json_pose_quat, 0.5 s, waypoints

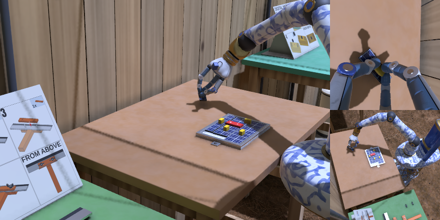R 677 -193 59, 50 38 -78, 84 -45 32, 10, tips 0 -18 147, 1 1 144, -16 11 146. Camera -203 1169 592, 57 -74 -36, -79 -62 2
{"arm": {"position": [0.677, -0.193, 0.059], "rotation": [0.021, -0.783, -0.525, -0.334], "gripper": 0.010, "thumb": [0.000, -0.018, 0.147], "index": [0.001, 0.001, 0.144], "middle": [-0.016, 0.011, 0.146]}}

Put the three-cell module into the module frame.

{"arm": {"position": [0.668, -0.182, 0.066], "rotation": [0.029, -0.772, -0.539, -0.335], "gripper": 0.000, "thumb": [0.000, -0.011, 0.143], "index": [-0.002, 0.000, 0.143], "middle": [-0.008, 0.002, 0.141]}}
